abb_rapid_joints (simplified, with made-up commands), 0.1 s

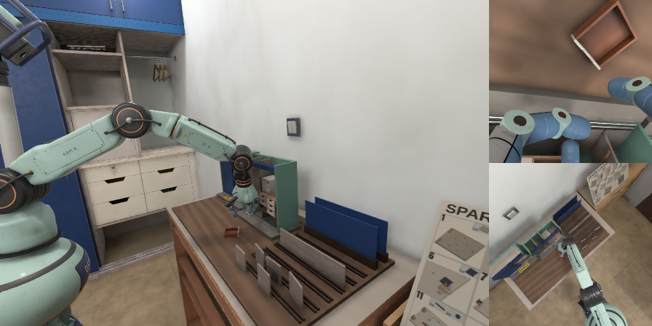R joints 18 55 63 21 56 -107, 652 -143 94, 15 24 -96, 20 94 27, 51, tips 0 10 130, 40 22 147, -39 23 147. Torso joints 319. Base. Camera 258 -852 476, 48 85 -21, 86 -51 -8
MoveAbsJ [18.2,55.3,62.7,21.3,55.9,-106.8], v10, fine, tool0;
g_MoveTo 50.9;
Set_thumb [0.0,9.7,129.9];
Set_index [39.6,22.5,147.2];
Set_middle [-39.0,22.5,146.8];
Set_torso [319.0];
Set_base [0.0,0.0,0.0];

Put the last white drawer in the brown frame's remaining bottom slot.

MoveAbsJ [17.6,57.8,58.1,18.6,61.5,-118.8], v200, fine, tool0;
Set_thumb [0.0,9.8,131.0];
Set_index [40.0,23.0,147.0];
Set_middle [-39.1,22.6,146.9];
